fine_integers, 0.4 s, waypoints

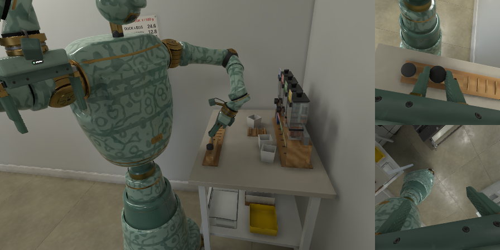R 249 -341 456, 0 0 -100, 0 -100 0, 110. L 247 246 120, -52 -22 -82, -38 92 0, 29. Base. Camera 730 -490 610, -58 68 -45, 79 61 -10
24941,-34096,45557,-31406,25,53,11000,24738,24643,12029,4917,-24979,1590,2924,0,0,0

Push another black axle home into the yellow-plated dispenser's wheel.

24984,-34114,45563,-31415,23,-9,11000,29593,26753,14721,5689,-28569,514,2027,39,26,-6
